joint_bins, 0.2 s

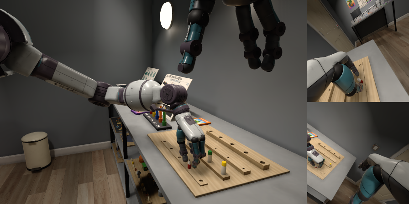R joints 42 108 -4 130 88 -61 43, 546 -408 405, 0 0 -100, 100 0 0, 119, tips 21 -14 152, 30 130 154, 6 130 155. L joints 80 25 -67 96 71 -61 -19, 674 -116 46, 0 -3 -100, -20 98 -3, 14, tips 21 -34 153, 23 -82 155, 8 -54 93. Torso joints 463. Base. Camera 323 -657 415, 36 90 -23, 93 -37 -2

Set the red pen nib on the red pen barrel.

128 128 128 128 128 128 128 255 128 128 128 128 128 128 128 128 128 126 128 127 126 127 130 126 31 128 128 128 128 128 128 128 128 128 128 128 128 128
